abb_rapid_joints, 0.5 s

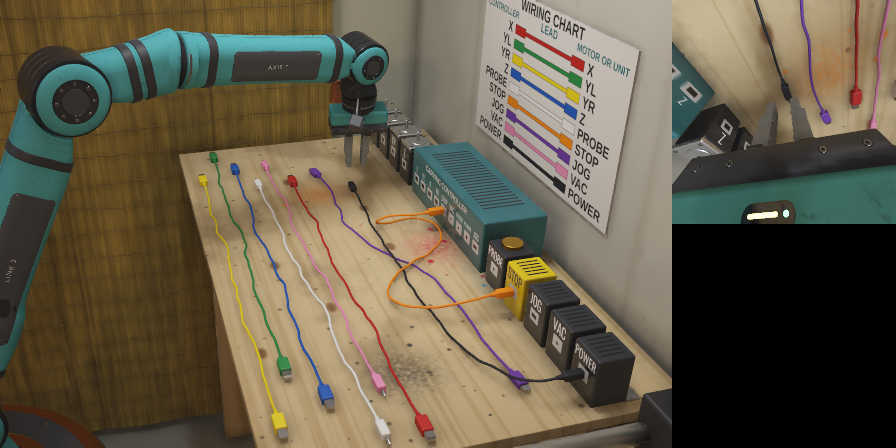R joints -23 22 77 8 78 -68, 813 346 915, 0 15 -99, -100 1 0, 19. Camera 518 -1137 1587, 15 87 -48, 99 -17 0
MoveAbsJ [-22.6,21.6,76.7,7.9,78.2,-68.2], vmax, fine, tool0;
g_MoveTo 18.7;

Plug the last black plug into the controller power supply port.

MoveAbsJ [-22.8,21.8,77.9,8.2,76.7,-69.1], vmax, fine, tool0;
